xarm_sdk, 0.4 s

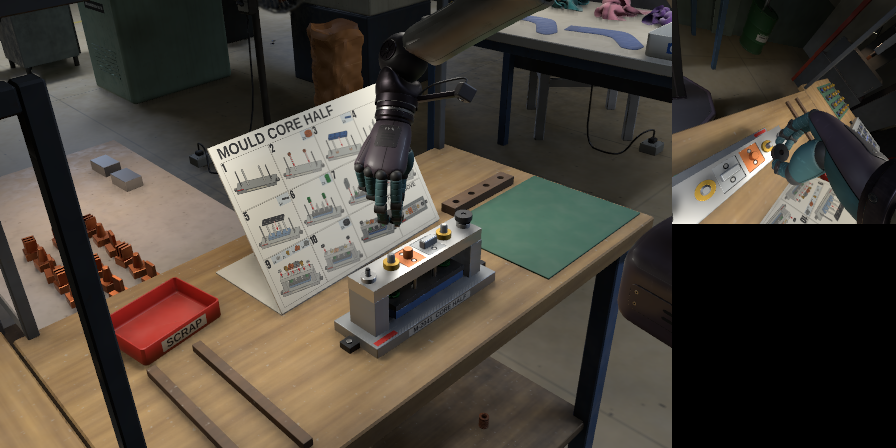R 554 154 184, 0 1 -100, -65 76 1, 21, tips 15 27 124, 24 63 125, 6 63 124, -10 43 56, -22 41 51. Base. Camera -212 664 702, 76 -41 -50, -50 -87 -6
arm.set_servo_cartesian([553.8, 153.7, 184.0, 179.5, 0.3, -139.1])
arm.set_gripper_position(184)
arm.move_thumb(14.6, 27.5, 124.1)
arm.move_index(24.0, 63.2, 125.5)
arm.move_middle(5.7, 63.3, 124.4)
arm.move_ring(-9.8, 42.8, 55.8)
arm.move_little(-21.8, 41.4, 50.9)
base.move(0.0, 0.0, 0.0)

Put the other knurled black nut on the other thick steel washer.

arm.set_servo_cartesian([524.9, 224.9, 151.6, 179.5, -0.2, -109.2])
arm.set_gripper_position(54)
arm.move_thumb(17.7, 52.3, 115.9)
arm.move_index(21.6, 48.6, 120.6)
arm.move_middle(5.5, 53.8, 120.5)
arm.move_ring(-9.9, 42.6, 55.8)
arm.move_little(-21.1, 40.6, 51.8)
base.move(0.1, 0.0, 0.0)
